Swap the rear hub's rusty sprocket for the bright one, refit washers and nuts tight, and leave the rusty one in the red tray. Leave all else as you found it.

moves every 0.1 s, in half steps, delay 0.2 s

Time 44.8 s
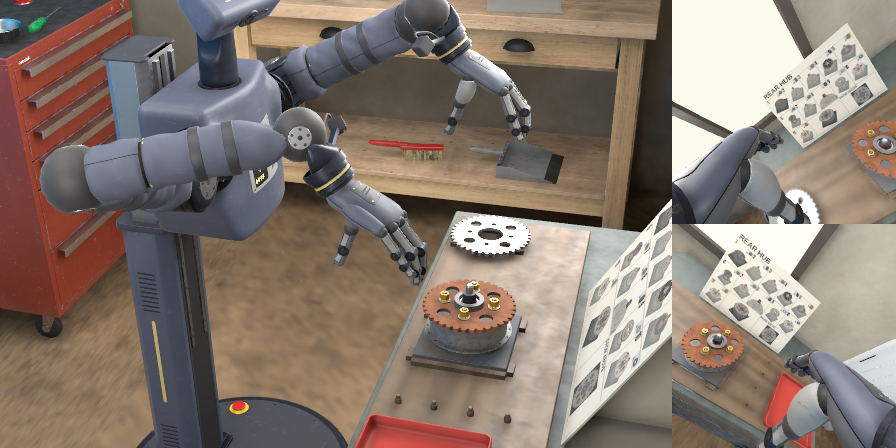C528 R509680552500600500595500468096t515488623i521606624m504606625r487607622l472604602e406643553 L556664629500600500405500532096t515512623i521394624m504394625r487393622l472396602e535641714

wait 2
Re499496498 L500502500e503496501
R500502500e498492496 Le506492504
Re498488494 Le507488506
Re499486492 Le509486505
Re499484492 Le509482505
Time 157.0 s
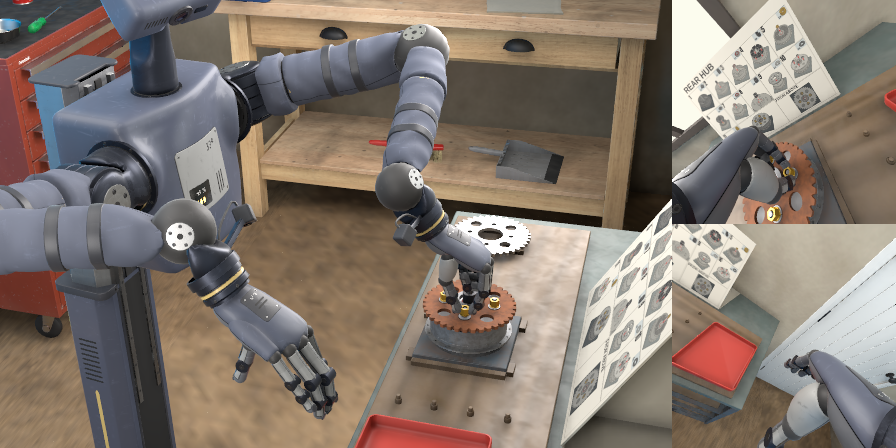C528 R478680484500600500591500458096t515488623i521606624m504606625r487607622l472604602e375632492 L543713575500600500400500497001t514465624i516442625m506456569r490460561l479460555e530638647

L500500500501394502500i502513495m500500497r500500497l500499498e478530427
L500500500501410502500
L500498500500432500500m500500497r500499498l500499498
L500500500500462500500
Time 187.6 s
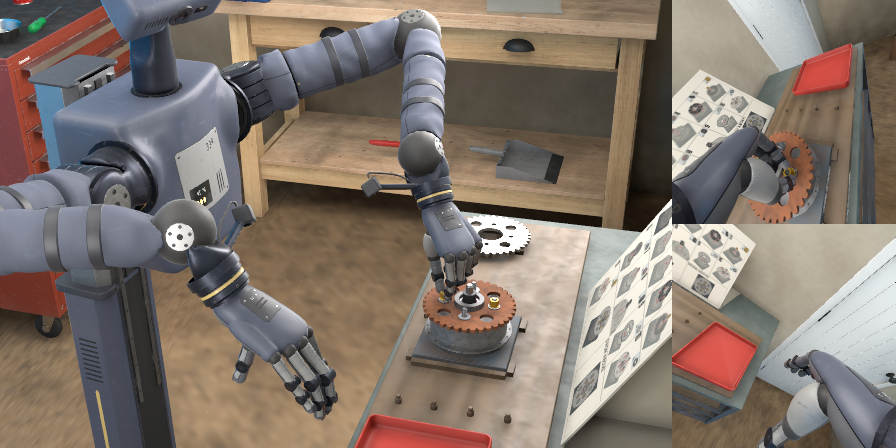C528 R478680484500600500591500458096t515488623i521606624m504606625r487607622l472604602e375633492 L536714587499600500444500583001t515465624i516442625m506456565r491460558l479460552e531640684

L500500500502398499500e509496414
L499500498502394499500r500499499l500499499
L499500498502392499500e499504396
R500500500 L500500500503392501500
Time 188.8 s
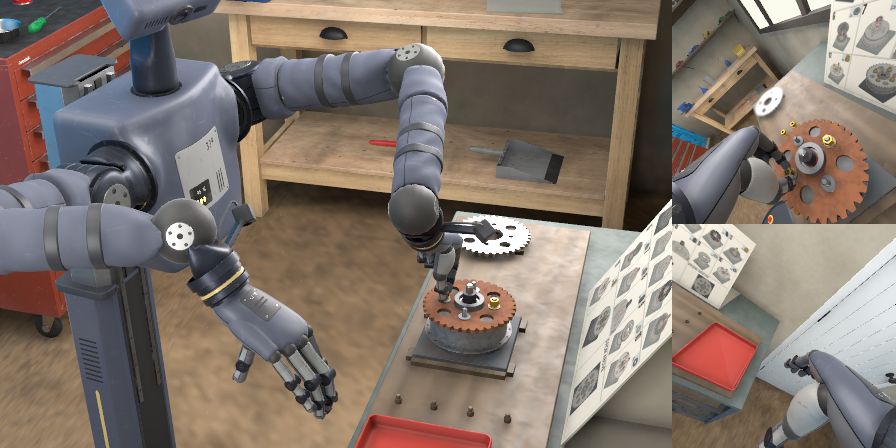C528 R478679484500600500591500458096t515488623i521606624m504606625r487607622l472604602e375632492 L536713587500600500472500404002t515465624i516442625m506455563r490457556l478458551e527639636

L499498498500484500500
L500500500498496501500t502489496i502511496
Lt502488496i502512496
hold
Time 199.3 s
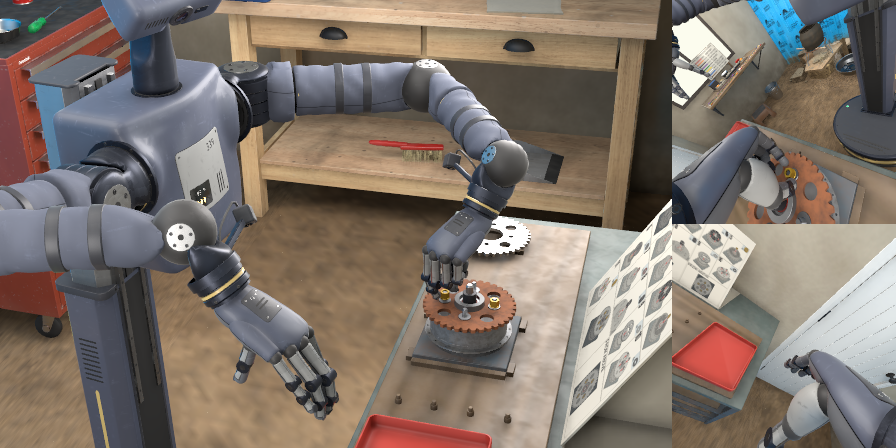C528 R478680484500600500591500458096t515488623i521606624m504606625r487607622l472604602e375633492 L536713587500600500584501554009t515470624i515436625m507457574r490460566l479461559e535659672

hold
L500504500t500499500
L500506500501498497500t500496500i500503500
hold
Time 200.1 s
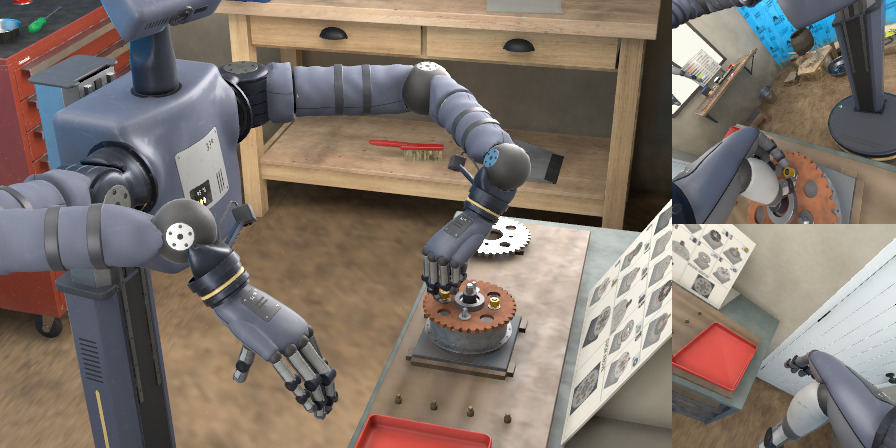C528 R478680484500600500591500458096t515488623i521606624m504606625r487607622l472604602e375633492 L536714587500600500581500559004t515467624i515439625m507457574r490460566l479461559e535660673

L499500503499406498500t501494498i501504498e488460575
L499498503497410499500t502488497i502509497m500500497r500500497l500500498e488448553
L498498501498422501500t502486495i502513495
L500498500500430500500m500500497r500500497l501500497
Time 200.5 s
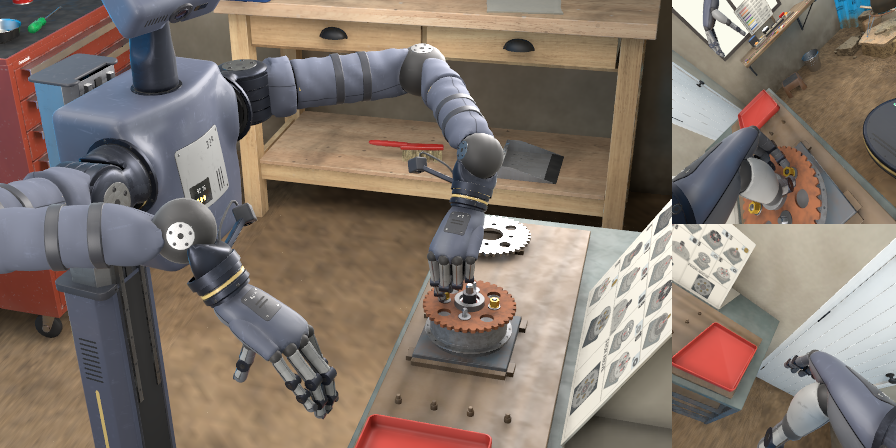C528 R478680485500600500591500458096t515488623i521606624m504606625r487607622l472604602e375632492 L536714587500600501532499595001t515465624i516441625m507457573r490460565l479461559e533652686

L500498500500434500500m500500497r500500497
L499498503500434500500m500500497r500500497l501499498e495474504
L498498501500434500500m500500497r500500497l500500498
L500498500499430498500m500500497r500500497l500500498
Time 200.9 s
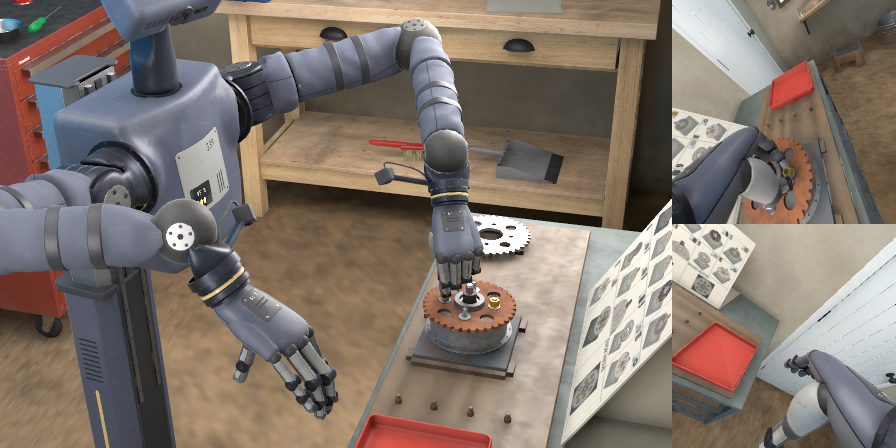C528 R478679484500600500591500458096t515488623i521606624m504606625r487607622l472604602e375632492 L536714587500600501481499598000t514464623i516441625m507456569r490460561l479460556e531644688

L500498500499424498500
L500498500500418500500t503489497m500500497r500499497l500499498
L500498500500406500500
L500498500500398500500m500500497l500499498
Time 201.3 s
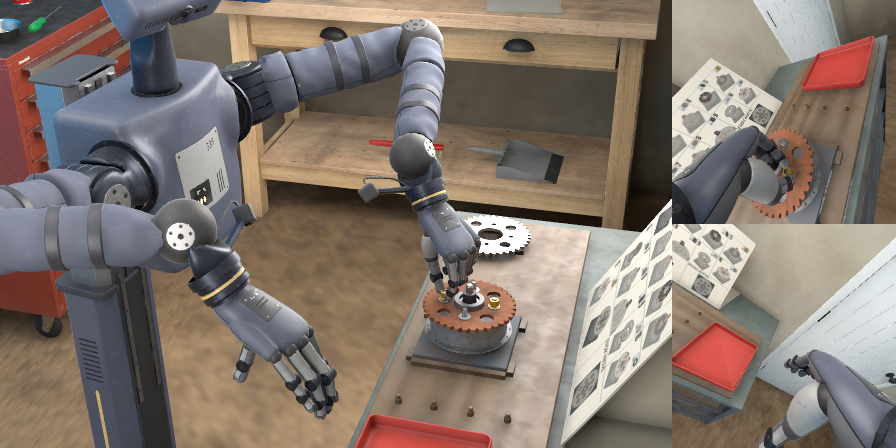C528 R478680484500600500591500458096t515488623i521606624m504606625r487607622l472604602e375632492 L536714587499600500426500567000t515464624i516441625m507456566r491459558l479460553e533644683

L500498500502394499500e506502397
L500500500502392499500t502488496m500499498r499499499l500499499
L500500500502392499500e495508396
L500500500503392501500e485486398
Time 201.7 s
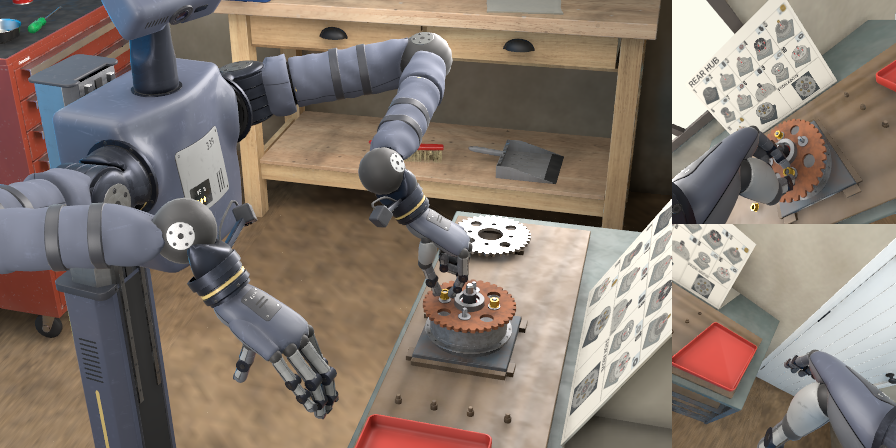C528 R478679484500600500591500458096t515488623i521606624m504606625r487607622l472604602e375632492 L536713587500600499400500505001t514465624i516442624m507456563r490459557l479459552e534646664

L498500501503392501500t503487496r500498499e474458402
L498498501502392499500e475472420
L498498501503392501500e477492431
L500500500501396502500e477484445
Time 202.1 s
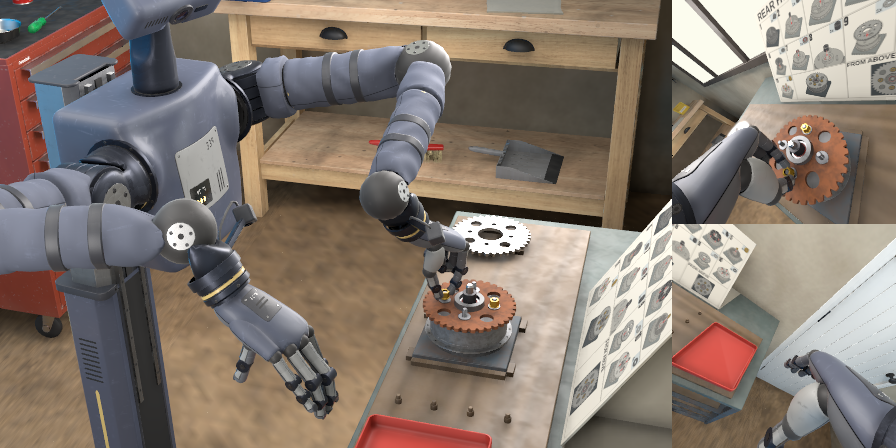C528 R478680484500600500591500458096t515488623i521606624m504606625r487607622l472604602e375632492 L536714587501600500435500424001t514464624i516442624m507455563r490457556l478458551e530641645

L500500500501416502500e477476456
L498500501501438502500e468454455
L498498501500460500500e464442461
Lt502490496i501509497
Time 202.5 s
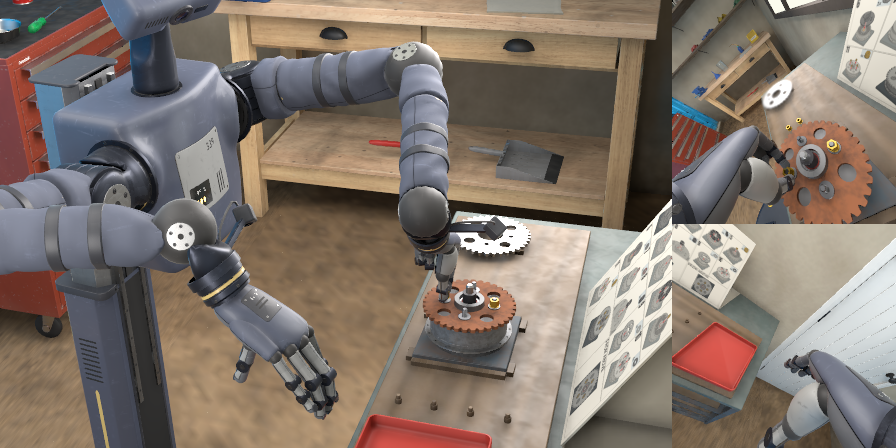C528 R478679484500600500591500458096t515488623i521606624m504606625r487607622l472604602e375632492 L536714587500600500486500401001t515464624i516442624m507455563r490457556l478458551e525635634

Lt502491497i501508498
Lt502496499i501504499
Lm500500501r500501501
Lm500500502r500501502l500500501
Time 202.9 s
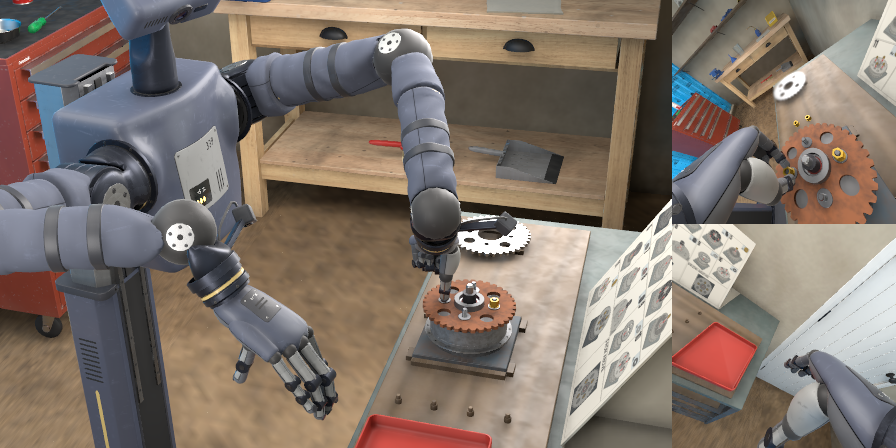C528 R478680484500600500591500458096t515488623i521606624m504606625r487607622l472604602e375632492 L536713587500600500490500401002t515465624i516441625m507455563r490457556l478458551e522631631

Li500504499
hold
hold
L498496501t501496499i501504499
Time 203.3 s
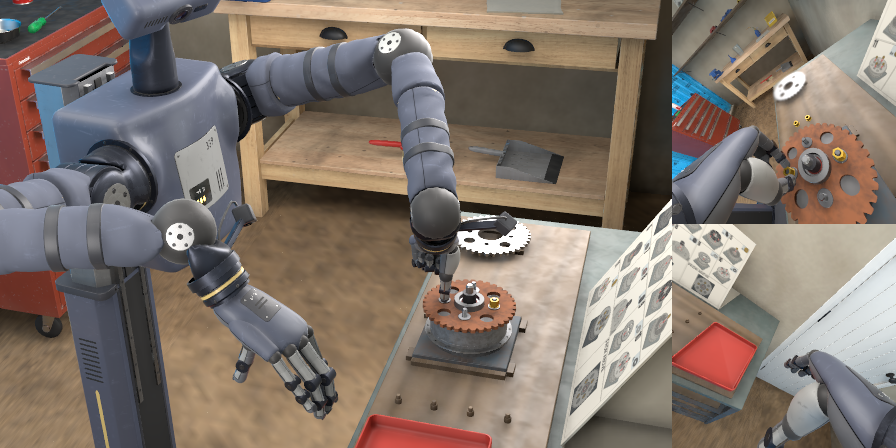C528 R478680484500600500591500458096t515488623i521606624m504606625r487607622l472604602e375632492 L536713587500600500490500401002t515465624i516441625m507455564r490458557l478458552e522631631

L498492501500504500500t500499500i500501500
L500494500500524500500t500501500i500499500
L501496502500550500500t500502500i500498500e493474509
L501498502500576500500t500503500i500497500e501478523
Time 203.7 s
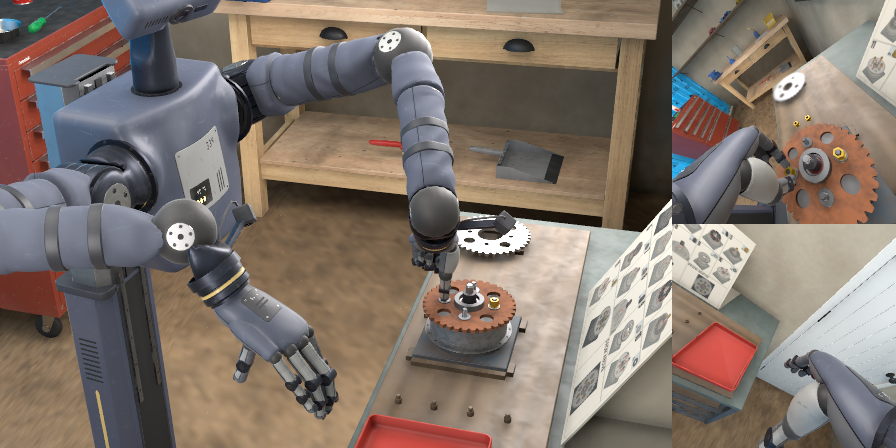C528 R478680484500600500591500458096t515488623i521606624m504606625r487607622l472604602e375632492 L536713587500600500477500403004t516466624i516439625m507455564r490458557l478458552e522630632

L499498503500594500500e516492543
L498500501500602500500i500499500e530510561
L500500500500602500500t500501500i500499500m500500502r500501502l500500501e533516573
L502500499500602500500t500501500m499499504r500503504l501502505
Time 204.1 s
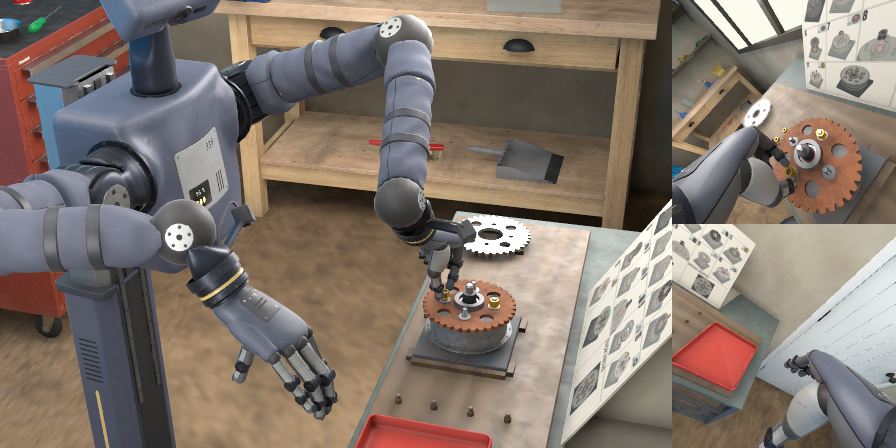C528 R478679484500600500591500458096t515488623i521606624m504606625r487607622l472604602e375632492 L536712587500600501425500433008t515469624i516437625m507455564r490458557l478458552e525628641

L500500500500602500500i499499500m499501506r500502507
L498500501500602500500m500500504l500501502
L500500500498602501500m500500502l500500502e509494594
L501500502498602501500t500501500m500500502
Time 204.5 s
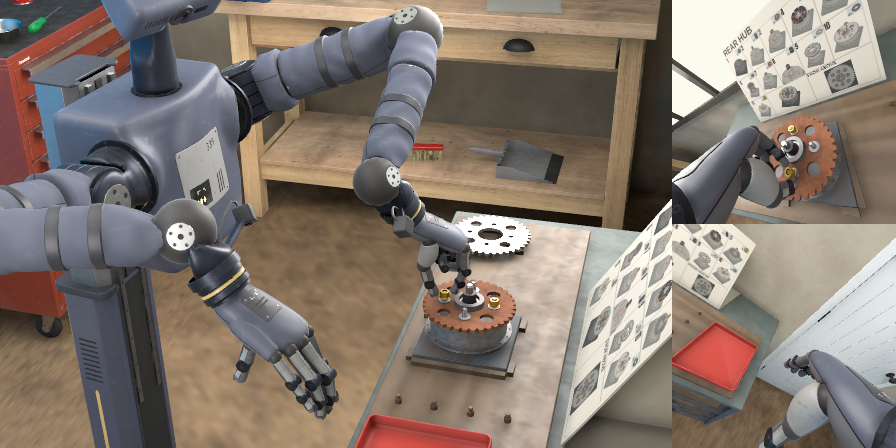C528 R478679484500600500591500458096t515488623i521606624m504606625r487607622l472604602e375632492 L536712587500600501400500504008t515469624i515437625m506456570r490460564l479460557e529628658

L501500502498602501500r500500501e500504593
L503500501500596500500m500500502l500500501
L501500502500588500500m500500502e491496556
L501500502499576503500
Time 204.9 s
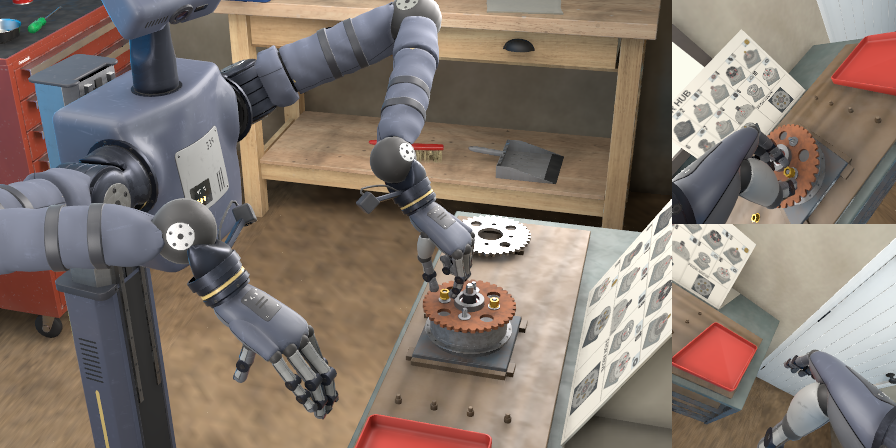C528 R478679485500600500591500458096t515488623i521606624m504606625r487607622l472604602e375632492 L536713587501600501437499577009t515470624i515436625m506456572r490460565l478460558e529628676

L504498498499562503500m500500502r500500501l501501501
L504498498498552501500e499502513
L504500498498548501500m500500501e510536524
L503502501500552500500e520574531
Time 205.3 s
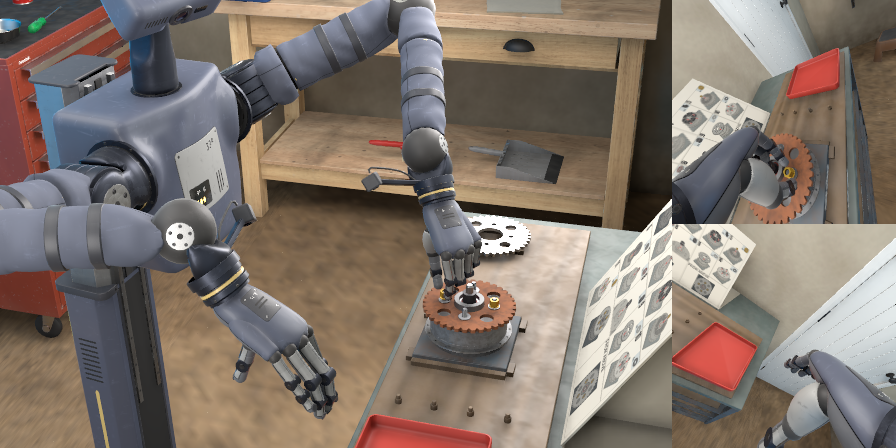C528 R478679484500600500591500458096t515488623i521606624m504606625r487607622l472604602e375632492 L536712587500600501473499596010t515470624i515436625m506456574r490460566l479461559e528627681

L501502502500558500500e521600530
L501500502500562500500e518602516
L501500502500570500500e514598498
L500500500500584500500
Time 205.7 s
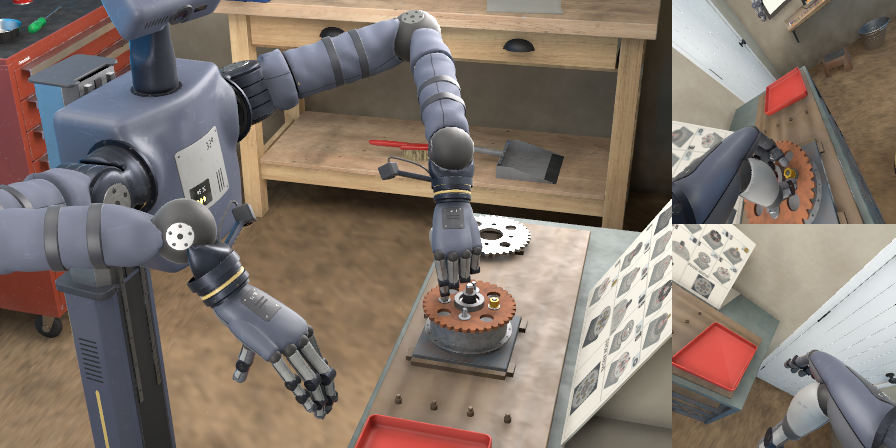C528 R478680485500600500591500458096t515488623i521606624m504606625r487607622l472604602e375633492 L536712587500600501515499599009t515470624i515436625m506456574r490460566l479461559e532645687

L499502498500592500500
L501500497500586500500
L499500498500570500500
L500500500500550500500
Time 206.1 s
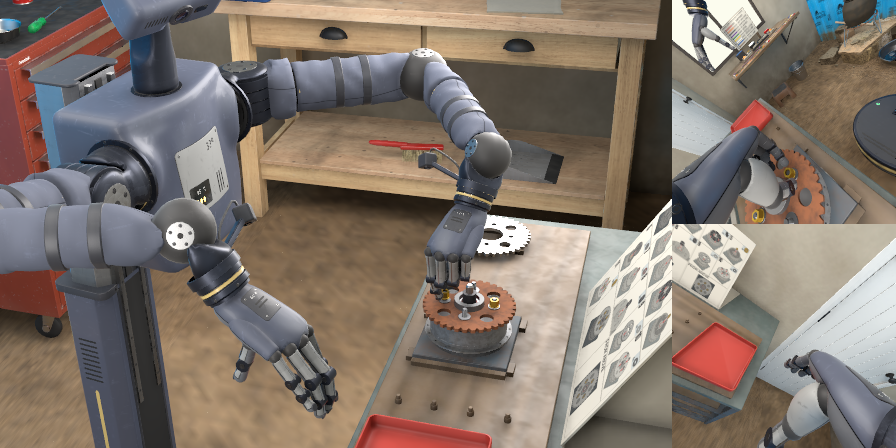C528 R478680484500600500591500458096t515488623i521606624m504606625r487607622l472604602e375632492 L536712587500600500570500571009t515470624i515436625m506456574r490460566l479461559e535658677

L500500500500530500500
L500500500500514500500e500494489
hold
hold
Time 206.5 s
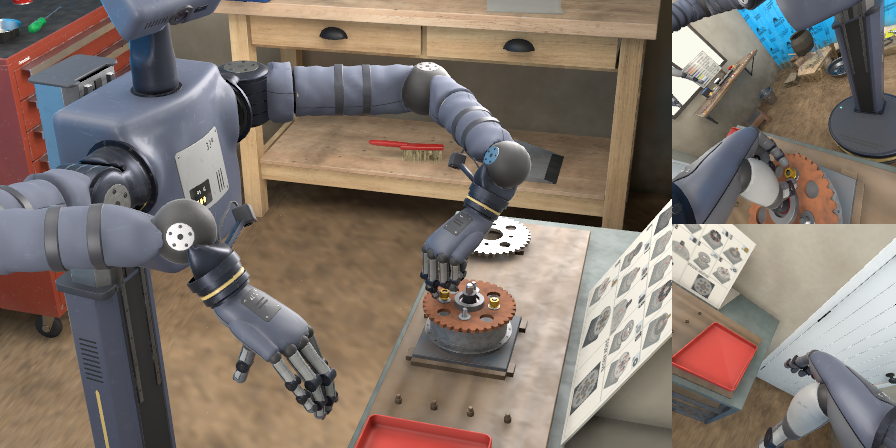C528 R478680484500600500591500458096t515488623i521606624m504606625r487607622l472604602e375632492 L536712587500600500586500550009t515470624i515436625m506456574r490460566l479461559e535659671

hold
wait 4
L502504499t500495500i501505500
L502506499502498499500
Li501505500
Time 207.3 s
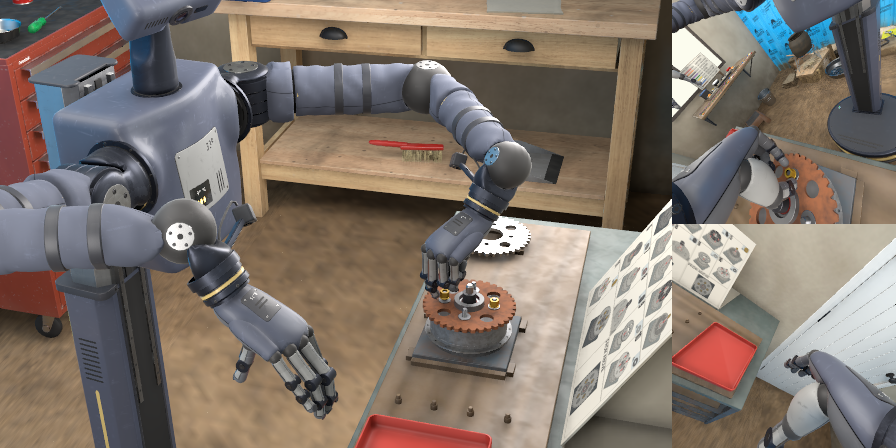C528 R478679484500600500591500458096t515488623i521606624m504606625r487607622l472604602e375632492 L536713587500600500586500551006t515468624i516438626m506456574r490460566l479461559e535659670

L498502501500494500500t499496500i500505500
L499500503500474500500t500498499i500503499
L501500502500448500500t501492497i501507497m500500498r500499498l500500499
L501500502499420498500t502487495i502512495m500500497r500500497l500500497e492482569
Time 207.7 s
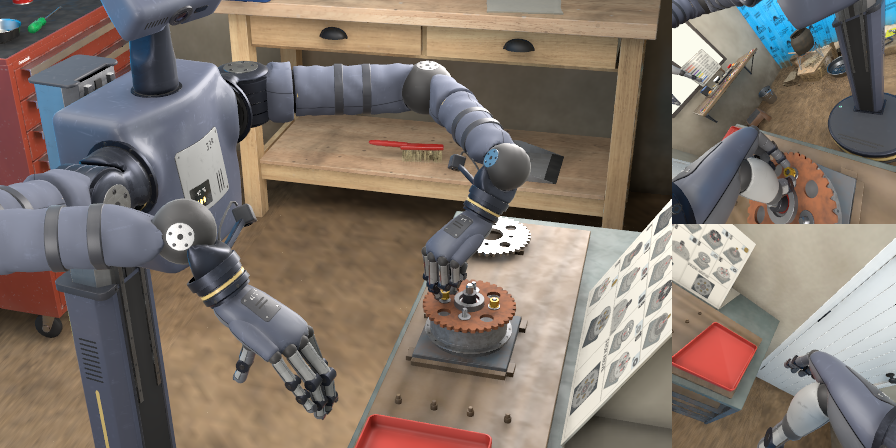C528 R478680484500600500591500458096t515488623i521606624m504606625r487607622l472604602e375632492 L536713587500600501578499562003t514466624i516441626m506456574r490460566l479461559e535659672

L501500502499404498500t502486495i502513495e488462575
L501498502497412499500m500500497r500500497e487452557
L500498500497424499500t502488496i502513495m500500497r500500497l501499498
L500500500500430500500m500500497r500500497l501499498e490446517
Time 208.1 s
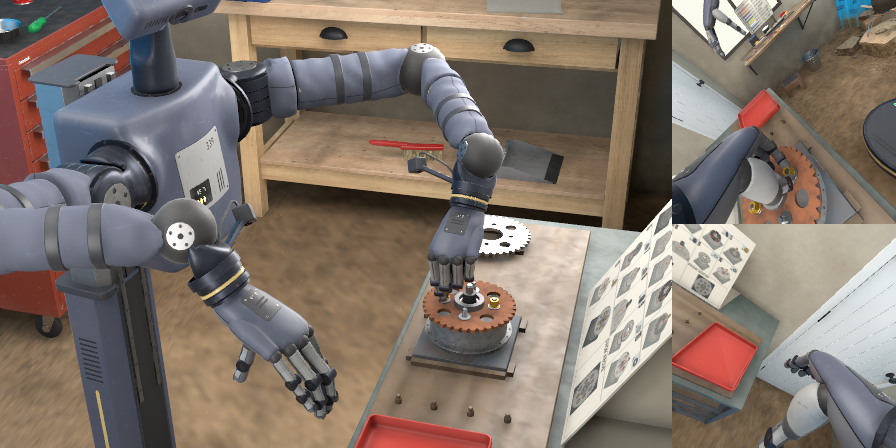C528 R478679484500600500591500458096t515488623i521606624m504606625r487607622l472604602e375632492 L536714587500600501525499597001t515464623i516441625m507456570r490460563l479461556e533652685

L500498500500434500500m500500497r500500497l501499498
L498498501500436500500m500500497r500500497l500500498e491446495
L498500501498438501500
L498500501500436500500m500500497r500499497l500500498
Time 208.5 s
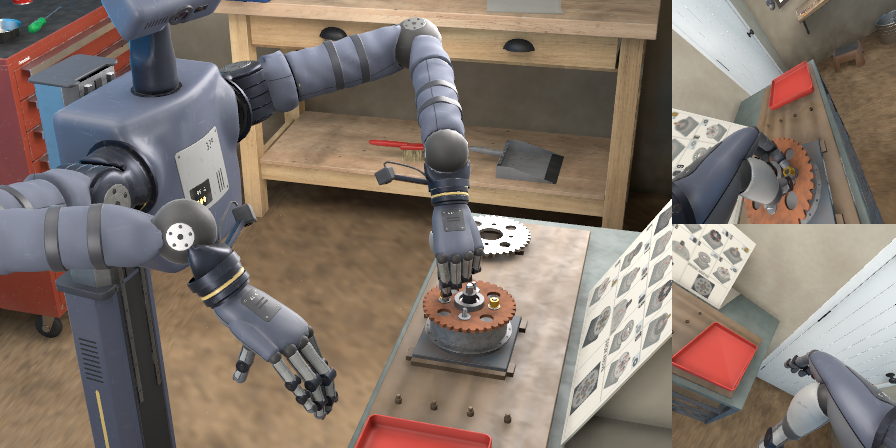C528 R478680484500600500591500458096t515488623i521606624m504606625r487607622l472604602e375632492 L536714587500600501482499598001t515465624i516442625m507456567r491460560l479460554e531641687

L500500500500428500500
L500500500500422500500e508500462
L500498500500412500500m500499498r499499499l500499499
L499500498502400499500e510494420
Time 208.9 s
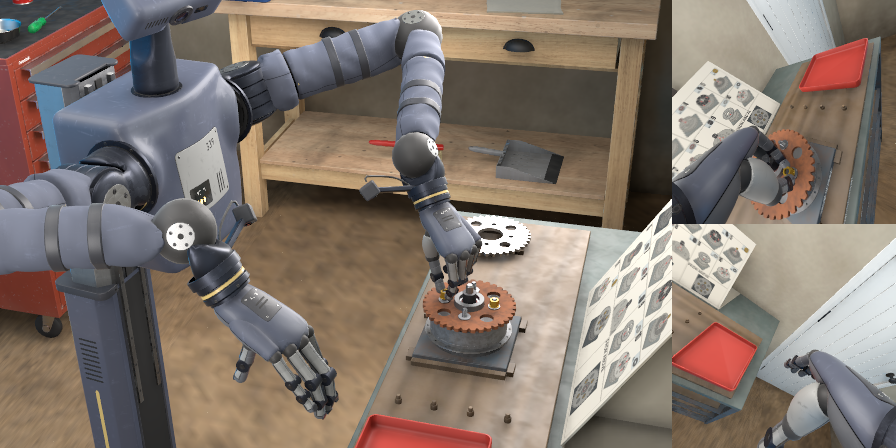C528 R478679484500600500591500458096t515488623i521606624m504606625r487607622l472604602e375632492 L536713587499600500430500571001t515465623i516442625m507456564r491459557l479460552e532639682

L499500498502394499500
L499498498502392499500r500498499l500499499
L500500500502392499500e496508398
L500500500502392499500
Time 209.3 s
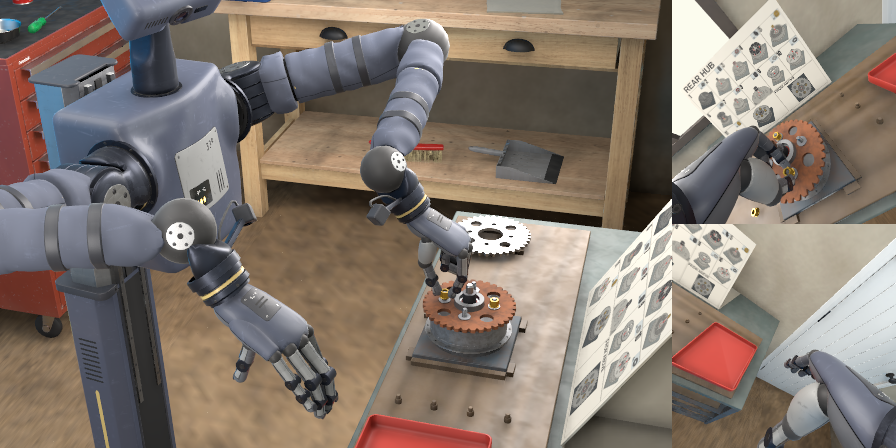C528 R478679484500600500591500458096t515488623i521606624m504606625r487607622l472604602e375632492 L536713587500600499400500501002t514465624i516442625m507455563r490458556l478458551e533640664

L500500500502392499500e485506409
L500500500503392501500e481500419
R500500500 L500500500503392501500e479496429
L498500501503392501500e476490438
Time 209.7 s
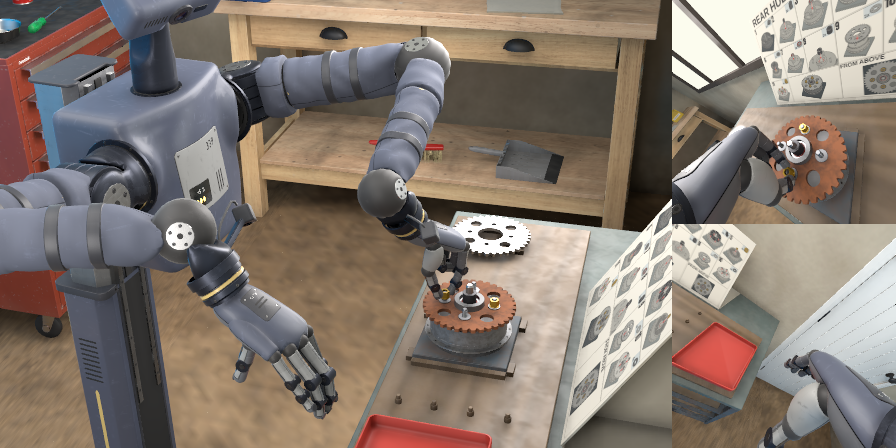C528 R478679484500600500591500458096t515488623i521606624m504606625r487607622l472604602e375632492 L536713587501600499423500436002t514465624i516442625m507455563r490457556l478458551e531641645

L500500500501408502500e478484453
L498500501501432502500e474468459
L498500501501452502500t504487496i502512496e462444457
L500498500499474503500
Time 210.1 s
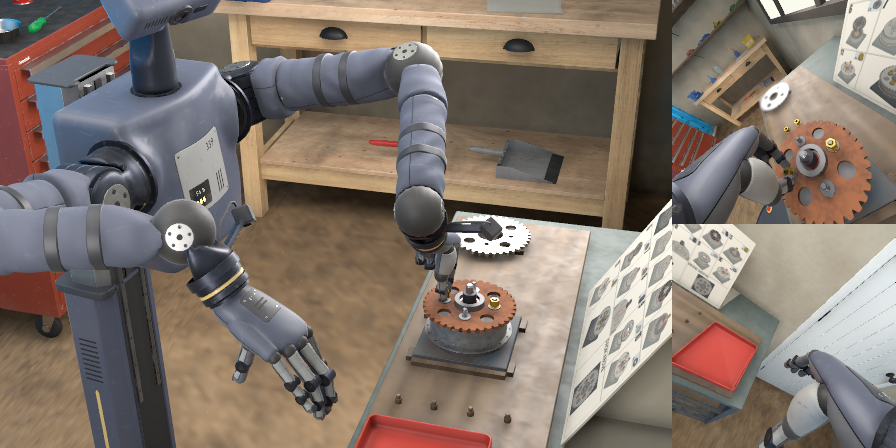C528 R478680484500600500591500458096t515488623i521606624m504606625r487607622l472604602e375632492 L536714587501600500479501402002t514465624i516442625m507455563r490457556l478458551e525636635

Le490484491
hold
L501500502501500502500
hold
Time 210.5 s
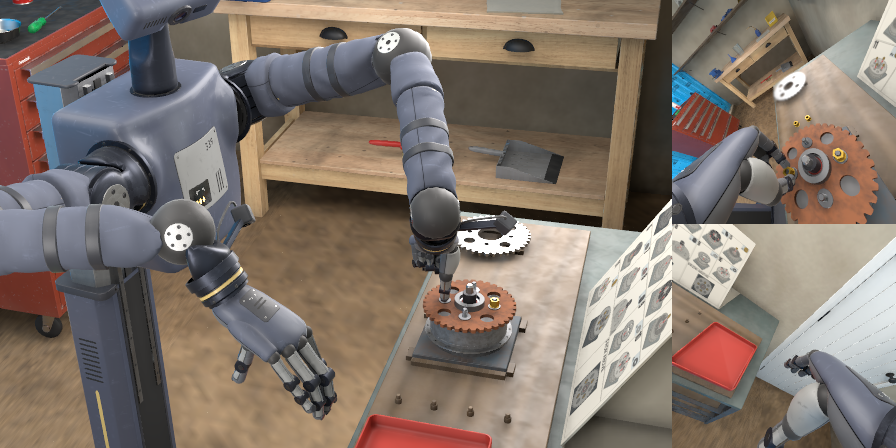C528 R478679484500600500591500458096t515488623i521606624m504606625r487607622l472604602e375632492 L536713587501600500490500401002t515465624i516442625m507455563r490457556l478458551e522631631

L500498500t502492498i501507498
L500494500t500499500i500501500
L500494500500508500500t500501500i500499500
L500494500500530500500t500502500i500498500
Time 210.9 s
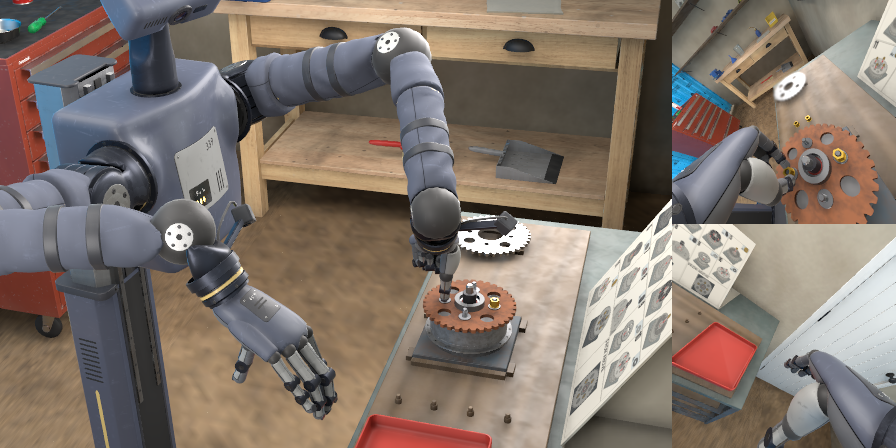C528 R478680484500600500591500458096t515488623i521606624m504606625r487607622l472604602e375632492 L536713587500600500489501401004t514466624i516441625m507455563r490457556l478458551e522631631

L498496501500556500500t501502500i500497500
L498500501501580502500t500502500
L498500501501594502500m500500501r500501501l500500501e520498548
L498500501500598500500i499498500m500502504r500502504l500502504e532512565
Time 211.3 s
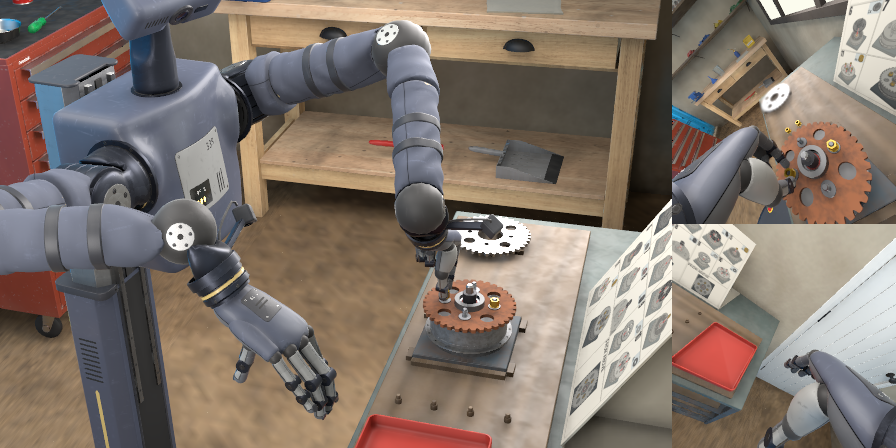C528 R478680484500600500591500458096t515488623i521606624m504606625r487607622l472604602e375632492 L536712587500600500453501412007t515468624i516439625m507455563r490457556l478458551e522627634

L501502502498596501500t500501500m500501503l500501503e533518573
L501500502500596500500m500503505l501503503
L500500500500598500500m500502504r500501505l501502503
L499498498500598500500t500501500m500502504l501502503
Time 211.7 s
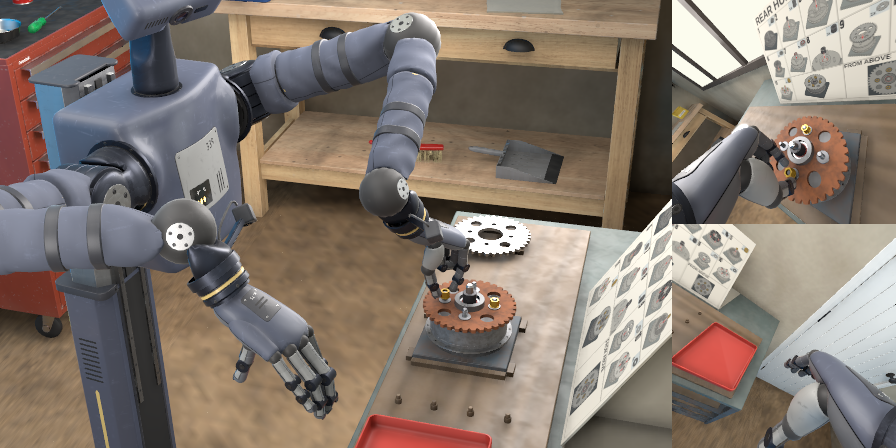C528 R478679484500600500591500458096t515488623i521606624m504606625r487607622l472604602e375633492 L536713587500600500406500466008t515469624i515436625m507456567r490459559l478460554e528629649

L500498500498596501500i500499500m500500502r500500504l500500502e509494587
L501500502498596501500m499500502r500500502l500500502
L501502502500598500500m499500502r500500502e501504589
L501502502500598500500r500500502l501500502
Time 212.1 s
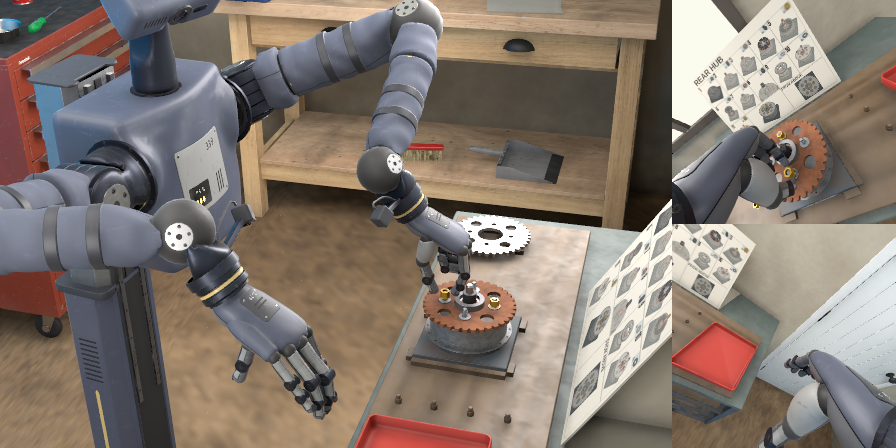C528 R478680484500600500591500458096t515488623i521606624m504606625r487607622l472604602e375632492 L536712587500600501412500547008t514470624i515436625m506458571r490460564l478462558e530628667

L501498502498590501500m500499502e492498562
L503498501498572501500
L503500501499558503500l500499501
L502502499501552502500m500499501
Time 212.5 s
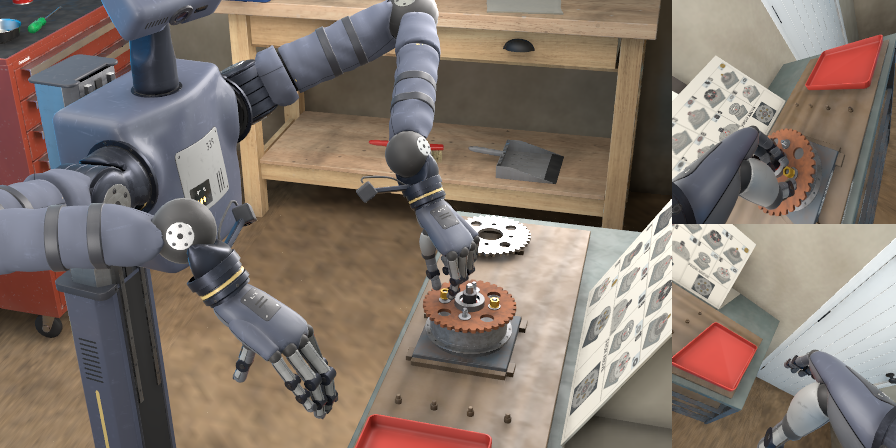C528 R478679484500600500591500458096t515488623i521606624m504606625r487607622l472604602e375632492 L536712587500600501455500589009t514470624i515436625m506458573r490460566l479462559e528627680

L504498498500550500500m500499501e502510510
L502498499500550500500m500499501e515552524
L501500502498550501500e520578531
L502502504498542501500
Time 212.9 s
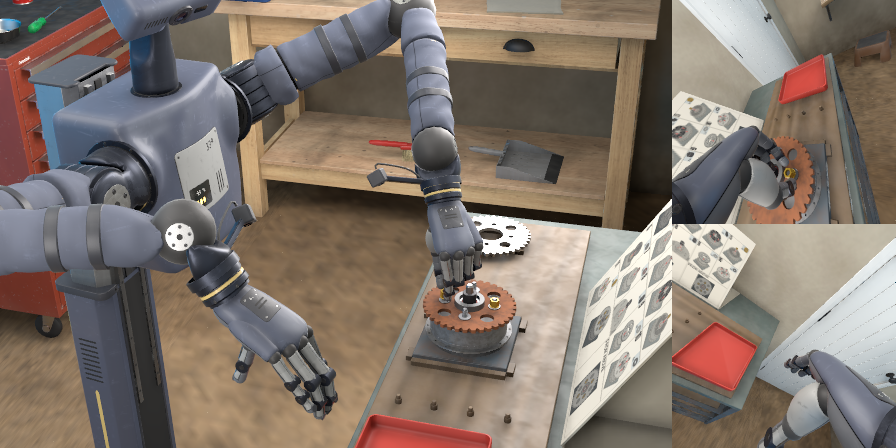C528 R478680484500600500591500458096t515488623i521606624m504606625r487607622l472604602e375632492 L536712587500600501487499599009t514470624i515436625m506457574r490460566l479461560e529631683

L501500502500530500500
L499500498500516500500
L499500498500506500500
hold
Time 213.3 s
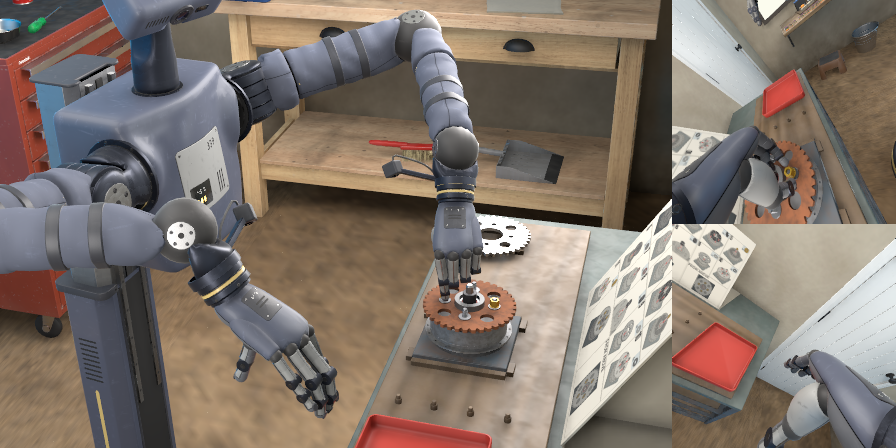C528 R478679484500600500591500458096t515488623i521606624m504606625r487607622l472604602e375632492 L536712587500600500510500600009t514470624i515436625m506457574r490460566l479461560e531641686

hold
hold
hold
L498502501t500496500i500505500
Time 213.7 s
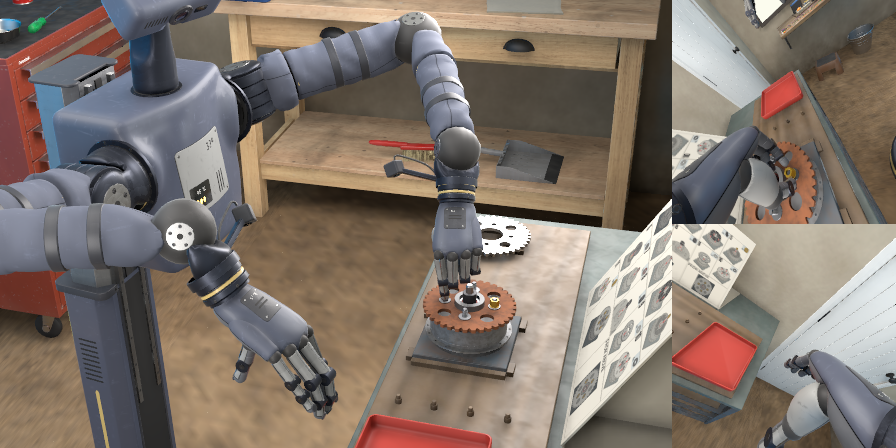C528 R478679484500600500591500458096t515488623i521606624m504606625r487607622l472604602e375632492 L536712587500600500511500599009t514470624i515436625m506457574r490460566l479461560e531641686

L498506501500498500500
Li500505500
L500502500499494498500t501496500i501505500
L502500499499476498500i500501500
L500500500500456500500t500499500i500503499
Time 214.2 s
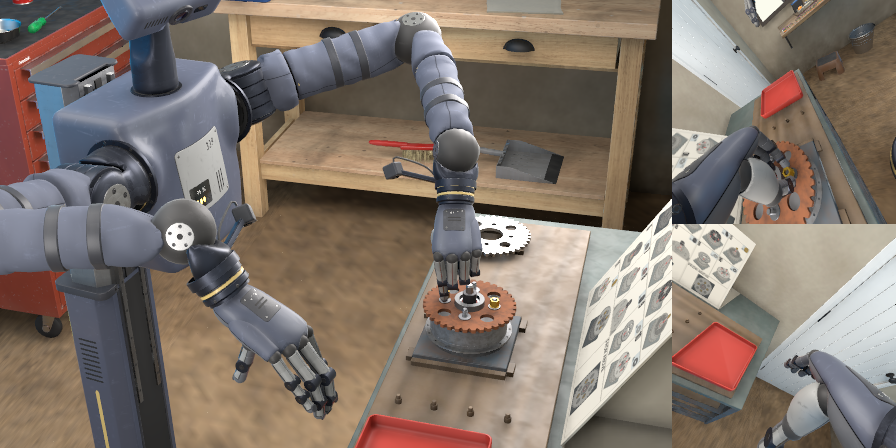C528 R478679484500600500591500458096t515488623i521606624m504606625r487607622l472604602e375632492 L536713587500600500509500600004t515467624i515440626m506457574r490460566l479461560e531640686

L498500501500446500500t501494498i501508497m500500499r500500498l500500499e492466492
L498500501500446500500t501489496i502513495m500500497r500500497l500500497e500500500
L501500502501446502500t502487496i502515495l501500497e507530506
L501500502500442500500t502487496m500500497r500500497e512550502
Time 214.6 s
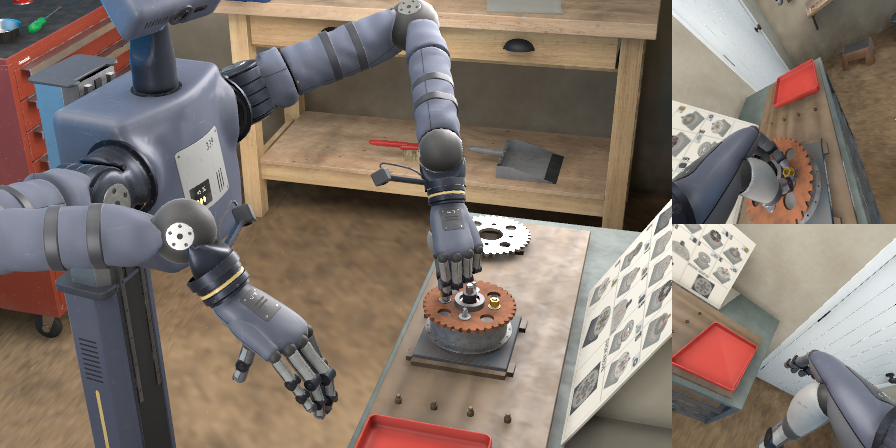C528 R478680484500600500591500458096t515488623i521606624m504606625r487607622l472604602e375632492 L536713587500600500473500596002t514465624i516441625m506456573r490460565l479461559e530635685

L501500502500424500500m500500497r500500497l501499498e515552483
L501500502500404500500m500500497l500500498
R500500500 L500500500500398500500i503515495m500500497r500500497l500500498
L500500500499398498500m500500497l500500498
